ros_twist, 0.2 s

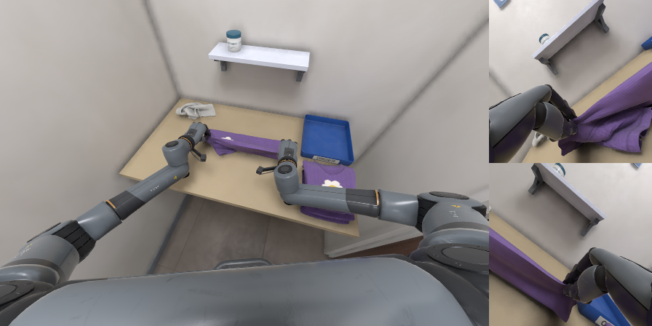R 560 -200 74, 52 -17 -84, 79 -28 55, 0, tips 15 39 124, 24 51 125, 6 53 126, -13 48 121. L 675 129 73, 52 -18 -84, -79 28 -55, 0, tips 15 -37 124, 24 -53 126, 6 -53 126, -13 -48 121. Base. Head -4 55. Camera 122 -5 629, 57 -4 -82, -7 -100 0

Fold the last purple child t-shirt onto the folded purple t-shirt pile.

right_twist: {linear: {x: -0.010, y: 0.004, z: -0.019}, angular: {x: 0.00, y: 0.00, z: 0.00}}
right_gripper: {position: 0.000}
right_thumb: {thumb_x: 0.000, thumb_y: 0.000, thumb_z: 0.000}
right_index: {index_x: 0.000, index_y: 0.000, index_z: 0.000}
right_middle: {middle_x: 0.000, middle_y: 0.000, middle_z: 0.000}
right_ring: {ring_x: 0.000, ring_y: 0.000, ring_z: 0.000}
left_twist: {linear: {x: -0.013, y: 0.005, z: -0.019}, angular: {x: 0.00, y: 0.00, z: 0.00}}
left_gripper: {position: 0.000}
left_thumb: {thumb_x: 0.000, thumb_y: 0.000, thumb_z: 0.000}
left_index: {index_x: 0.000, index_y: 0.000, index_z: 0.000}
left_middle: {middle_x: 0.000, middle_y: 0.000, middle_z: 0.000}
left_ring: {ring_x: 0.000, ring_y: 0.000, ring_z: 0.000}
cmd_vel: {linear: {x: 0.000, y: 0.000}, angular: {z: 0.00}}
head: {pan: 0.00, tilt: 0.00}
